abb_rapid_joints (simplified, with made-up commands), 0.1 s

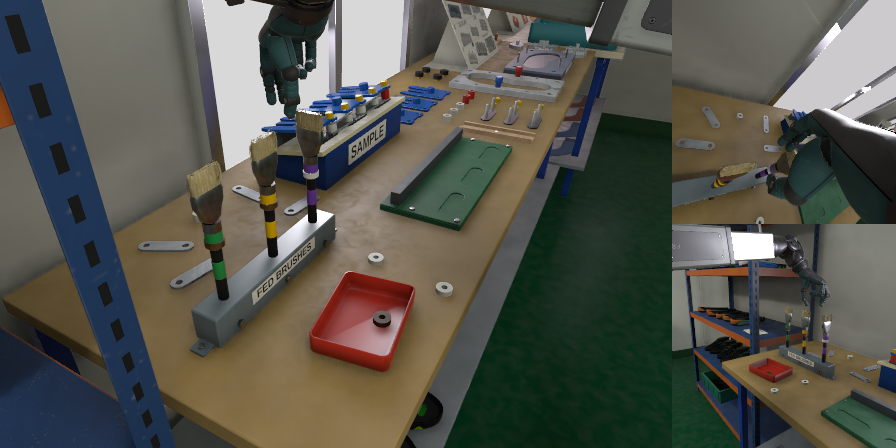R joints -7 97 139 -27 -71 49, 755 16 279, 0 0 -100, 78 -63 0, 42, tips 15 19 121, 23 76 123, 6 76 123, -9 31 78, -18 33 70. Torso joints 702. Camera 382 533 480, 42 -74 -53, -87 -49 0
MoveAbsJ [-6.9,97.1,138.5,-27.2,-71.4,48.8], v10, fine, tool0;
g_MoveTo 42.1;
Set_thumb [14.8,19.0,121.5];
Set_index [23.4,76.2,122.7];
Set_middle [6.2,76.1,122.6];
Set_ring [-8.5,31.2,78.1];
Set_little [-18.2,32.5,70.1];
Set_torso [702.3];

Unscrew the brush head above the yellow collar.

MoveAbsJ [-6.3,97.4,129.2,-22.0,-67.5,39.0], v400, fine, tool0;
g_MoveTo 42.4;
Set_thumb [14.7,18.2,121.8];
Set_index [23.3,76.4,122.9];
Set_middle [6.3,76.0,122.7];
Set_ring [-8.6,31.0,77.8];
Set_little [-17.3,32.4,70.2];
